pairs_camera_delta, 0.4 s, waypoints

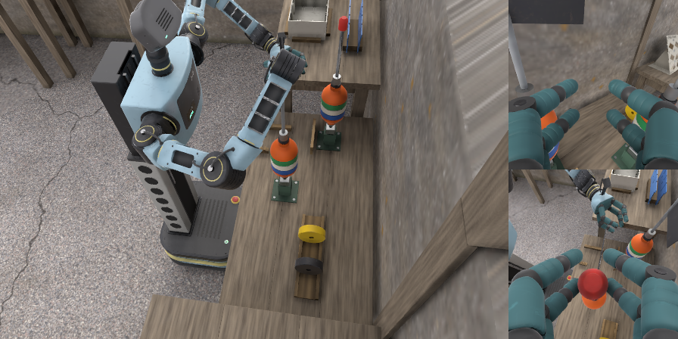R 78 -294 1194, -1 -21 98, 99 -12 -2, 20, tips 19 -18 131, 19 18 131, -19 19 131, -19 -20 132. L 165 -367 1508, 64 70 -32, -76 51 -40, 30, tips 19 23 131, 19 -23 131, -19 -23 131, -19 23 131. Base. Camera 2125, -8 -55 -83

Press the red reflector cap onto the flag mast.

R: position x=+0 y=+3 z=+3 rotation rx=-0.9 ry=+0.2 rz=-0.1 grip=-7 thumb thumb_x=+0 thumb_y=+4 thumb_z=+0 index index_x=+0 index_y=-4 index_z=+0 middle middle_x=+0 middle_y=-4 middle_z=-2 ring ring_x=+0 ring_y=+5 ring_z=-2 | L: position x=+0 y=+0 z=+0 grip=+1 thumb thumb_x=+0 thumb_y=+0 thumb_z=+0 index index_x=+0 index_y=+0 index_z=+0 middle middle_x=+0 middle_y=+0 middle_z=-1 ring ring_x=+0 ring_y=+0 ring_z=+0
